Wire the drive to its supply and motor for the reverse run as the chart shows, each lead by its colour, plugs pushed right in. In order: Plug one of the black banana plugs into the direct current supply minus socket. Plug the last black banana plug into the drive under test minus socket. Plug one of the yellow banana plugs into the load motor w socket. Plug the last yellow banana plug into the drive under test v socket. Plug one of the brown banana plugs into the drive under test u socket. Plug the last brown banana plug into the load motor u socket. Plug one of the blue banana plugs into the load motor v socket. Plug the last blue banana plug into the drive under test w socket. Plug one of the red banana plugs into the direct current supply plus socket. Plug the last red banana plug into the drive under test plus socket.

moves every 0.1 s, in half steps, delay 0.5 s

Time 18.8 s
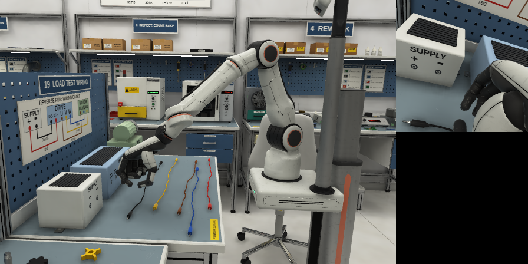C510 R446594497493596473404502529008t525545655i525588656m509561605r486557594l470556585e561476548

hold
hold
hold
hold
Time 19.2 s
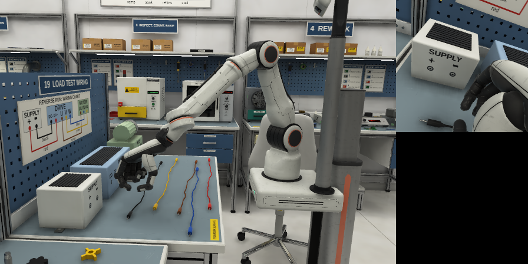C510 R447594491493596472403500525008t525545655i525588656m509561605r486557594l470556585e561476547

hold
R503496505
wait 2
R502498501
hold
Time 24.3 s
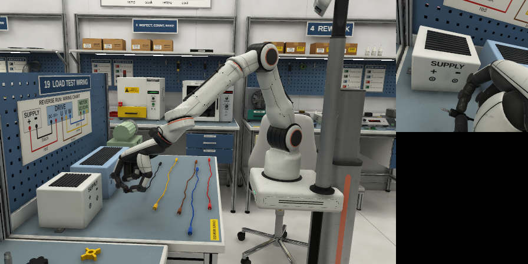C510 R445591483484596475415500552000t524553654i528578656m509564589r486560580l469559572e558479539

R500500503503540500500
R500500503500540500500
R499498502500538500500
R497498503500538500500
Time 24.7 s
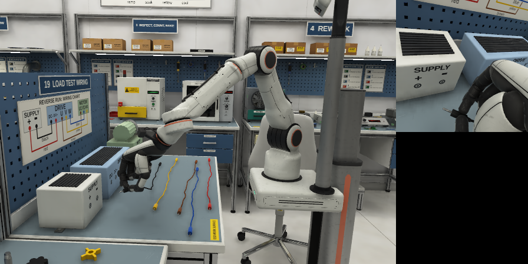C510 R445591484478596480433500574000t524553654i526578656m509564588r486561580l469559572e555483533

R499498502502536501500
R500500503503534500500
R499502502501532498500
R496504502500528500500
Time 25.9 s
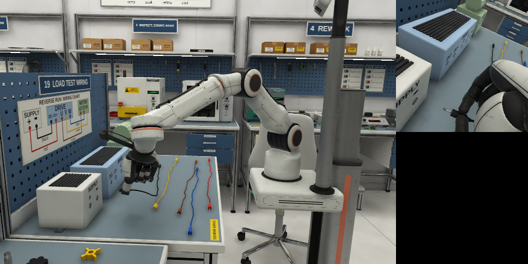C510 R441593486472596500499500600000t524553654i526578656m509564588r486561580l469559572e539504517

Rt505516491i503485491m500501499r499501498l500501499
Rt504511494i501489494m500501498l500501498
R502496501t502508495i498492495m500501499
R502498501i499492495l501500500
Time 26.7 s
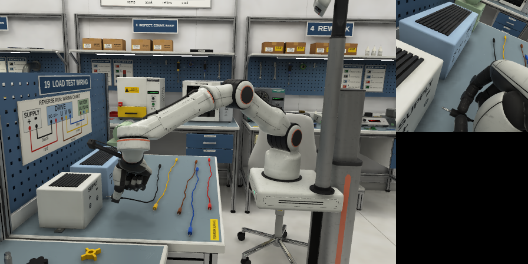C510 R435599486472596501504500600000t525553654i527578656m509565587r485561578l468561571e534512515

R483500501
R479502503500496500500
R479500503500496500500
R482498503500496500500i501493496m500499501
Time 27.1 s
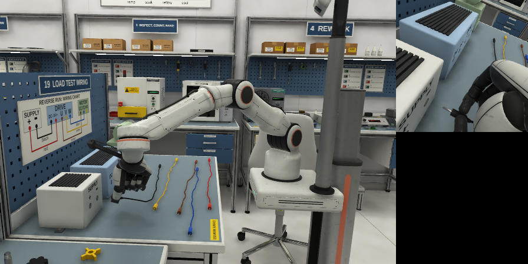C510 R435599486472596501503500600000t526552654i526578656m509565588r486561579l468560572e534511515

R482500503
R485498503
R490498502
R494498500t502510495
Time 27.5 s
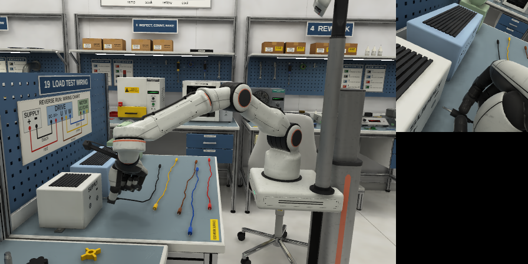C510 R430600486472596501501500600000t526552654i526578656m509565588r486561579l468560572e531515515

hold
R499498502
hold
Rt502511495i502492496
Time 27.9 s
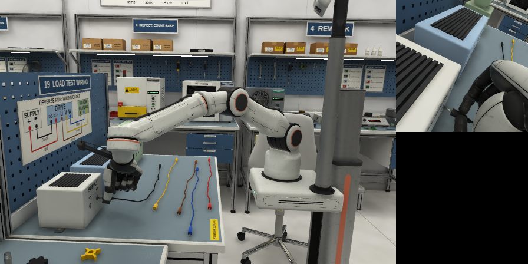C510 R427600486473596500500499600000t526552654i526578656m509564589r486561579l468560572e529518515

Rt502509495i501493496
hold
R499498502
R494498500498500499500
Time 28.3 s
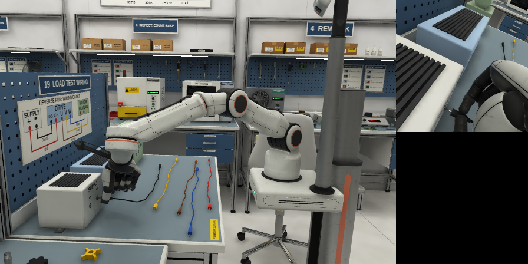C510 R426600486472596500500500600000t526553654i526578656m509564589r486561579l468560572e529519515

R492498501t502511495i502491496
R490498502t502513494i502489495
R492496503t503515492i503487493
R495498503t503517491i503485491
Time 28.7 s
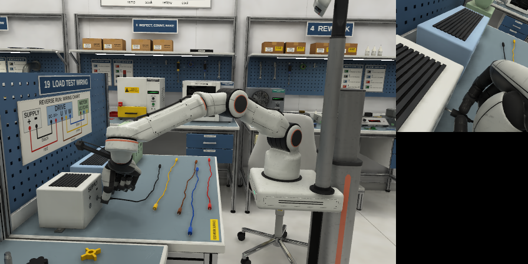C510 R426600486472596500500500600000t525553654i526578656m509564589r486561579l468560572e529519515

R495498503t503520489i503482489
R493498502t504521488i503480488
hold
R490496502
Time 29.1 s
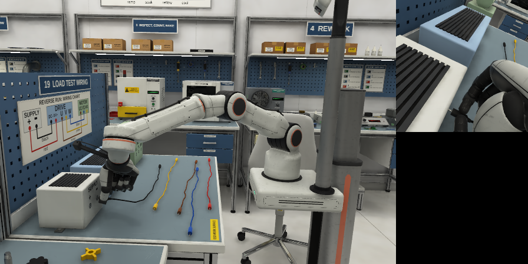C510 R424600486473596500500500600000t525553654i526579656m509564589r486561579l468560572e528522514

R492498503
R490498505
R490498505
R489498504
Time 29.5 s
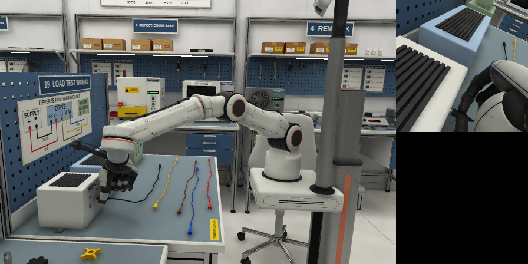C510 R424600486473596500500500600000t524554654i526579656m509564589r486561579l468560572e527523514

R488498505
R488498505
R492498503
R489498504
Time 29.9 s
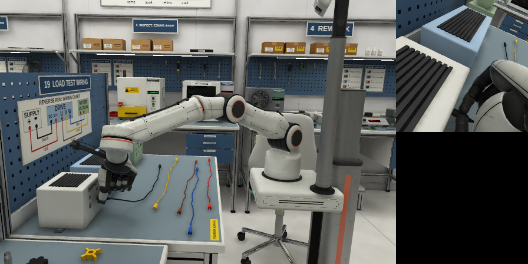C510 R423600486473596500500500600000t524554654i526579656m509564589r486561579l468560572e527524514

hold
Rt504520489i505479487
hold
hold
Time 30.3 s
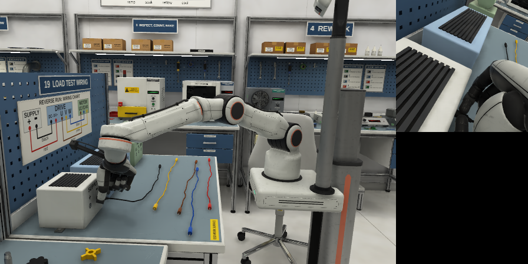C510 R422600486473596500500500600000t524554654i526579656m509564589r486561579l468560572e526525514

R496498505
R502498504
R505498504
R505500504
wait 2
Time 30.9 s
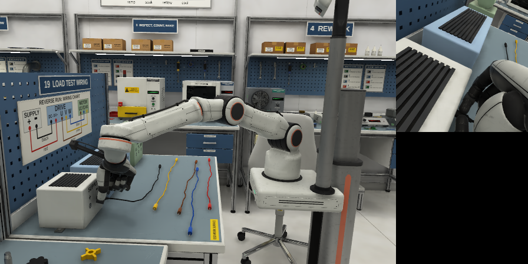C510 R422600486473596500500500600000t524554654i526579656m509564589r486561579l468560572e526525514

R502498504
hold
R500500503
hold
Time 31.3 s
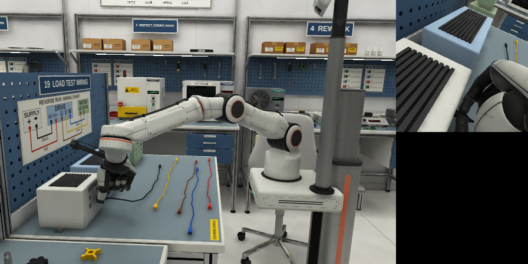C510 R422600486473596500500500600000t524553654i526579656m509564589r486561579l468560572e527524514

hold
Rt502516492i503484491
Rt501506497i501494497
Rt500499500i500501500
Rt500498500
Rt500498500i500502500
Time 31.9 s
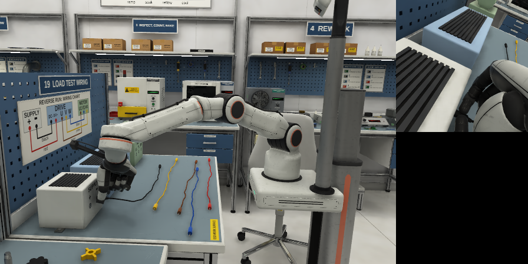C510 R422600486473596500500500600000t524553654i526579656m509564589r486561579l468560572e527524514

Rt500498500i499503500
Rt500494500i499507500m500499503r500499502l500499502
Rt500492501i499508501m500499508
R503496503t500494501i499505501m500497510r500497509l501497507
Rt501499501m500498510r500498506l502496506
Rt500501500m500500508r500497506l502498507
Rr500498505l501499505
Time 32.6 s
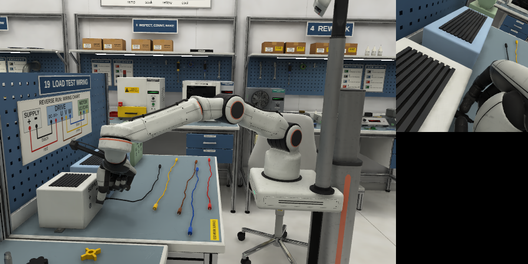C510 R422600486473596500500500600002t524550654i526583656m509563589r486561579l468559572e526524514

Rm500501503l500501504
Rm500500502r500500503l500500503
Rr500501502
R503494503r500501502
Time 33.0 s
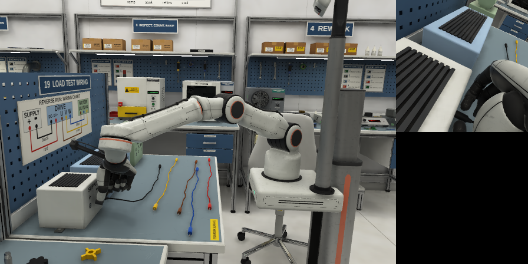C510 R422600486473596500500500600009t524545655i525588657m509561601r486558587l470555579e527524514

R514476502r500501502l501500501
R530454502
R557444504r500500501
R575452514500504500500
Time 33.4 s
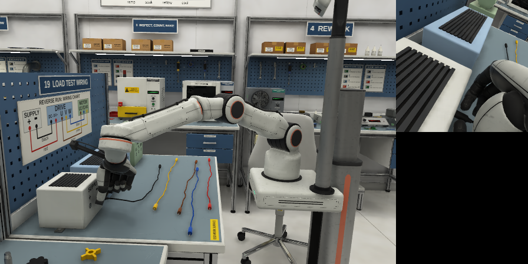C510 R422600486473596500500500600009t524545654i525588657m509561605r486557592l469556584e527524514

R567468545501516498500
R546484576501528498500
R526496596501536498500
R521498602501538498500
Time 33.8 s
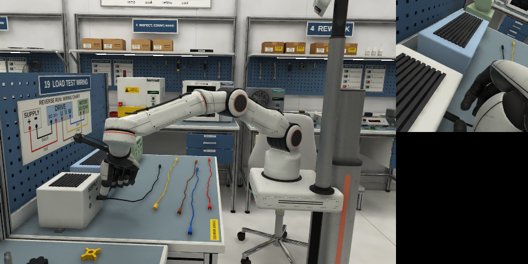C510 R428593486473596499499500600009t524545654i525588657m509561605r486557594l470556585e532513516

R518500602501536498500
R518500605501538498500
R515500605501538498500
R515500602501538498500
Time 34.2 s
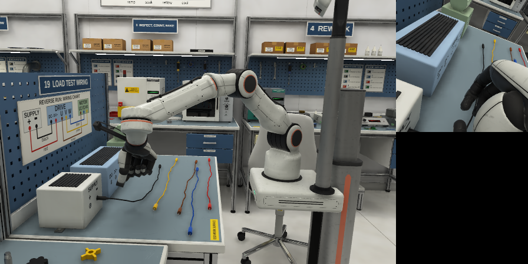C510 R439588500472596504517501598009t524545654i525588657m509561605r486557594l470556585e537501523

R515500602503538500500
R516502604504538498500
R515502602501536498500
R515500605501536498500
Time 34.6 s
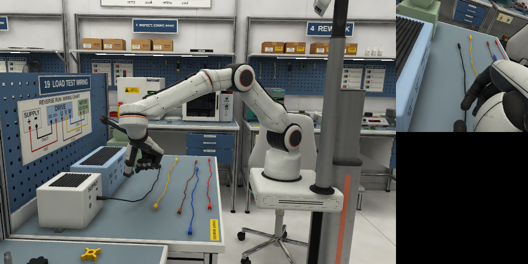C510 R443588523474596511543501590009t524545654i525588657m509561605r486557594l470556585e535497532

R515498605501536498500
R515500602503538500500
R515500602503538500500
R513500601501536498500
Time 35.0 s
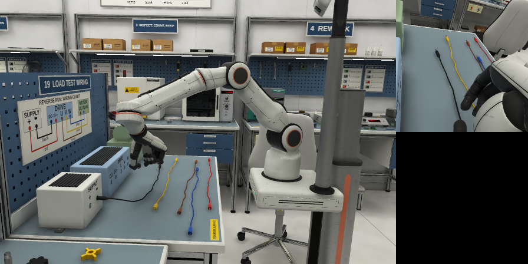C510 R446589545478596518566501575009t524545654i525588657m509561605r486557594l470556585e533496541

R515500600500534500500
R514502594502534501500
R512500584503530500500
R510500572501524498500
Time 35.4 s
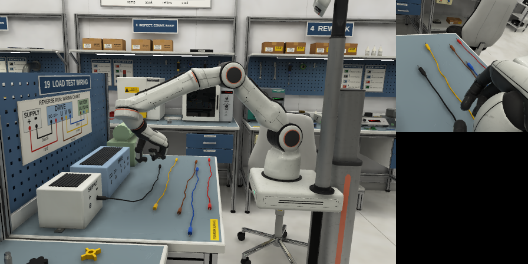C510 R449589568485596524585500553009t524545654i525588657m509561605r486557594l470556585e530496551

R509500560503520500500
R508500552503518500500
R506498542502516501500
R507498538500512500500
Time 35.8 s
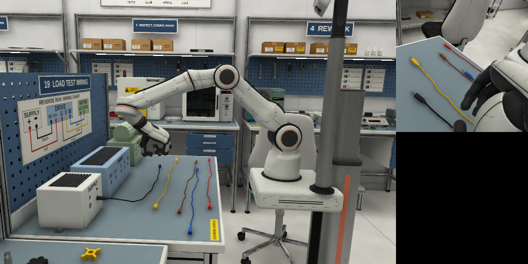C510 R452589589491596527595500531009t524545654i525588657m509561605r486557594l470556585e526498561

R507500532500510500500
R505500525502508501500
R504498514502506501500
hold
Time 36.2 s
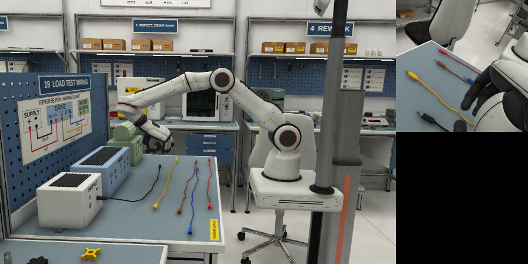C510 R454589601495596529599500516009t524545654i525588657m509561605r486557594l470556585e524501567

R502498501
hold
hold
hold
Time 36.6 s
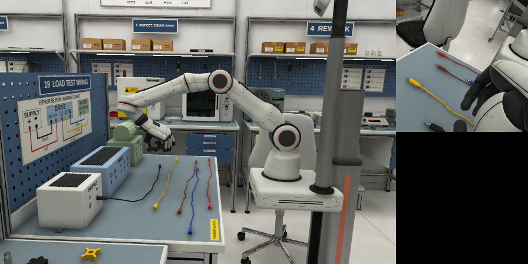C510 R455590606497596529599500510009t524545654i525588657m509561605r486557594l470556585e523502570

R501498498
R503500497
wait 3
R502502501
R502516501e497520500
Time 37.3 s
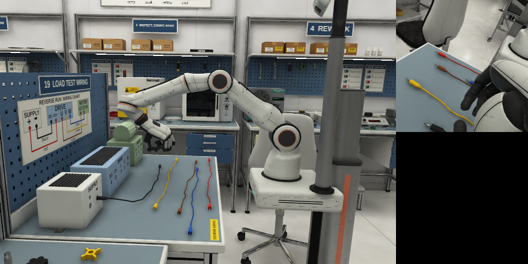C510 R454590606497596529600500510009t524545654i525588657m509561605r486557594l470556585e523502570

R503532500e497538500
R503542500e498546499
R503542500e498546499
R503538500e498544499
R502524501e498530499
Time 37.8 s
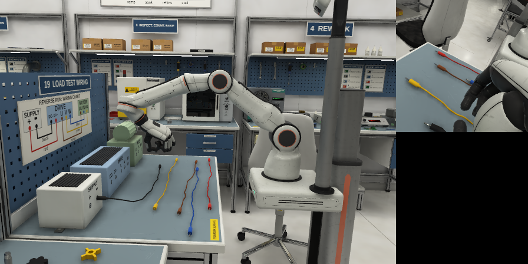C510 R454591606497596529600500510009t524545654i525588657m509561605r486557594l470556585e523504570

hold
hold
hold
hold
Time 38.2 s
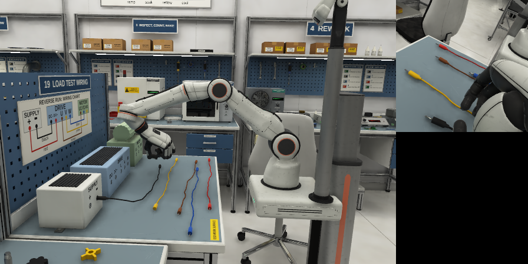C510 R455601606497596529600500510009t524545654i525588657m509561605r486557594l470556585e523513570

hold
R498518514
R495536530498498499500
R494544534
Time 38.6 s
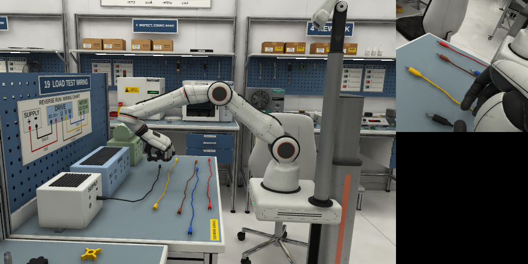C510 R455602606497596529600500510009t524545654i525588657m509561605r486557594l470556585e523515570

R497536529
R498528517
R500518506
R501510498
hold
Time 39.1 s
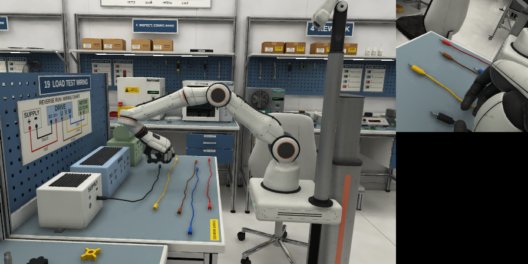C510 R454607610498596529599499511009t524545654i525588657m509561605r486557594l470556585e520518573

Rt500500501
R503504500
Rt500502501i500497500
Rt500504501i501495500
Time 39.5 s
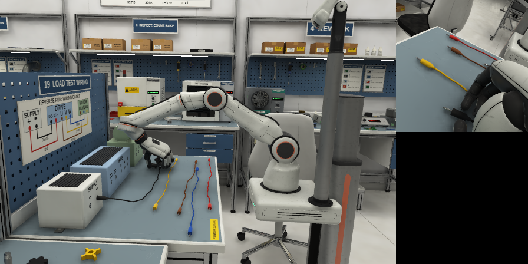C510 R453613613497596529599500511008t524545654i525588657m509561605r486557594l470556585e519520574

hold
Ri500495500
Rt499502500i500495500
Rt499502500
Rt499503500i500495500
Rt500502499i501497498l500500499
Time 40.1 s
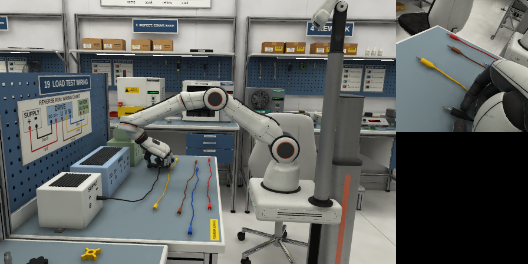C510 R453613613497596529599500511004t525548654i525585656m509561605r486557594l470556585e519520573

Rt501511495i502489494m500501497r500500497l500500497
Rt502519490i504482488m500500495r500500496l501500496
Rt502521489i504480488r500500496l501501496
R503494500t502522489i504480488m500500495r500500496l501501496
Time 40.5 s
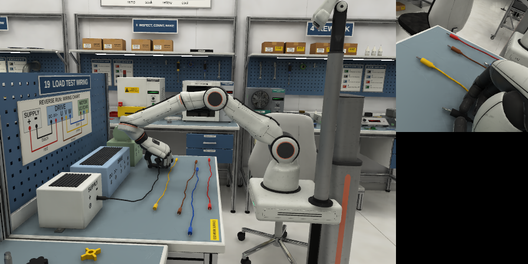C510 R453613613497596529599500511000t525550654i526580656m509561605r486557594l470556585e519520573

R503486500m500500496r500500496l501501496
R503476500t502520490i503481489m500500496r500501496
R503468500t502515493i503485492m500500496r500501496l500501497
R501446498t501511495i501489494m500500496r500501496l500501497
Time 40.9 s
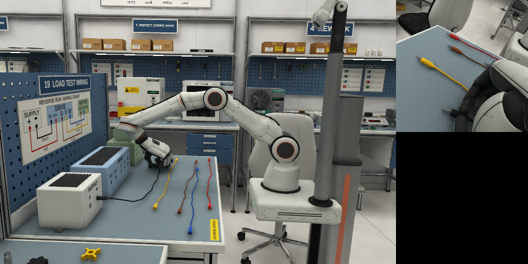C510 R453613613497596529599500511000t525552653i526577655m509562601r486557591l470556582e519520573

R501426496500498500500t501510495i497491495m500500496r499501496l500501497
R500422476500488500500t502513493i494490494m500500496r499501496l500501497
R498436453501478498500t504515492i501486492m500501497
R498462432501472498500t504518491i503484490m500502498r500502498l500501498
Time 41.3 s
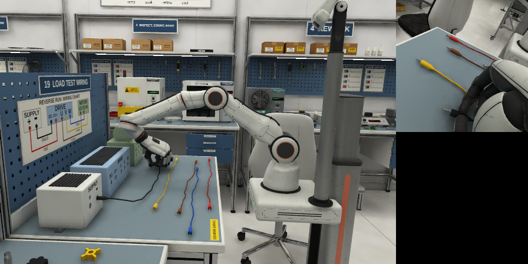C510 R453610613497596529599500511000t525552653i528578656m509562596r486557586l470557577e520519573

R497486424501466498500t504520490i504482489m500502498l500501499
R498498419500462500500t504522488i503480487r500502499
R498498419500462500500r499502499
R497496421500464500500t504523488i504478487
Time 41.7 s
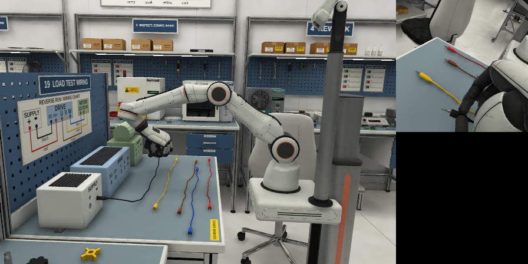C510 R452595609495596528598500517000t524552654i526577656m509562591r486558581l469559573e525512570

R494498421498464499500
R495498420498464499500
R497498421499464502500
R497498424497464500500
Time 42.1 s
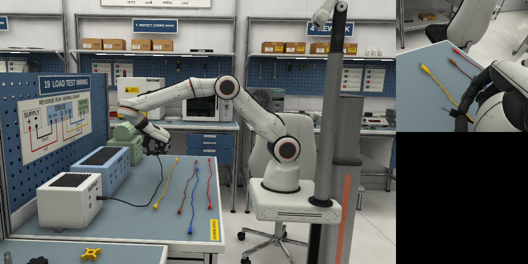C510 R451592592488596526590500543000t525553654i527577656m509564589r486560580l469560572e532505560

R495498422498462499500
R494498421498462499500
R495498422499464502500
R496498425499464502500t505524487
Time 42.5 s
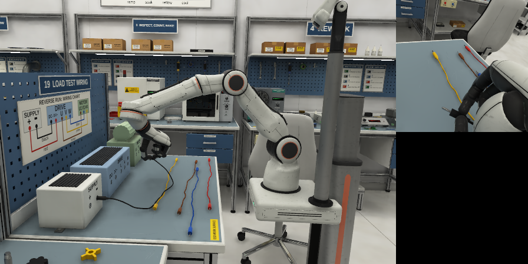C510 R449592574482596522575499566000t524553654i526577657m509564588r485561579l469560572e537501552

R494496424497464500500
R494496427497464500500
R496498431497466500500
R497498439497470500500
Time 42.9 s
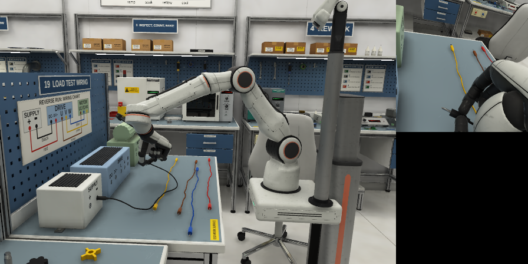C510 R447592556477596516553499585000t524553654i526577657m509564588r485561579l469560572e542499546

R496498446499474502500
R491504455499478502500
R486510464498480499500t505521488i504481488
R481516473498486499500t506524486i505479486
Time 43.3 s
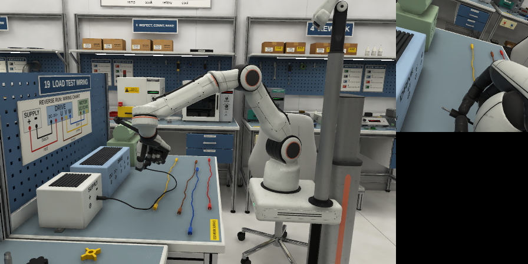C510 R445592539473596509528499596000t524553654i526577657m509564588r485561579l469560572e546497541

R477520483499490502500
R480520493
R483518498499498502500
R484518500t504522488i504480488
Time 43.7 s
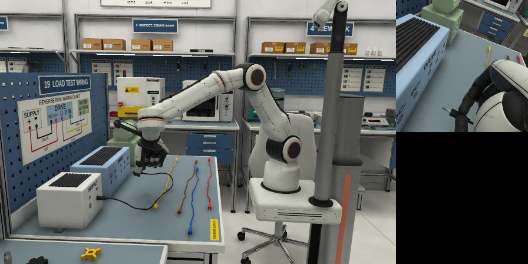C510 R443592527472596503510499600000t524553654i526577657m509564588r485561579l469560572e547498538

R486514501t504518490i504484490m500501499r500501499l500500499
Rt503514493i502488493m500501498r500502498l500501498
R500500503t503512494i502489494m500501499r500501498l500500499
Rt503511495i502490495r500500499
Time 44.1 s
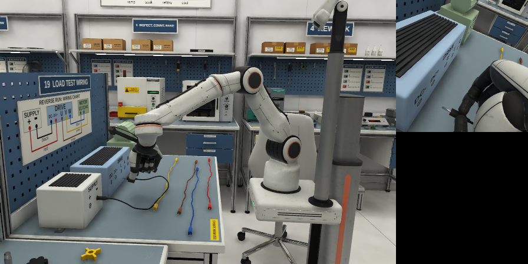C510 R438597523473596502503499600000t525553654i526577657m509564588r485561579l469560572e543501536

R502498501m500499501r500499501l501499501
hold
Rm500499501
hold
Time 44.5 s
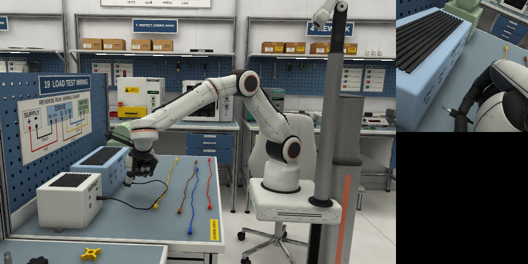C510 R436600523472596501503499600000t525552654i526577657m509565587r486562578l468560571e542503536

R492496503498498499500
R478496505500498497500
R472498505500498497500
R472500505500498497500t503512494m500500501l501500501
R479496506
